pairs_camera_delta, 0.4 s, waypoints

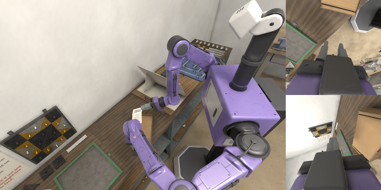R 0 88 983, -91 30 28, 41 62 67, 0. L -31 303 843, 9 69 72, 99 2 -13, 35. Base. Camera 976, -9 -69 -72

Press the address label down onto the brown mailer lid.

R: position x=+35 y=+54 z=+41 rotation rx=-0.2 ry=-1.6 rz=-1.6 grip=+1 | L: position x=+0 y=+0 z=+0
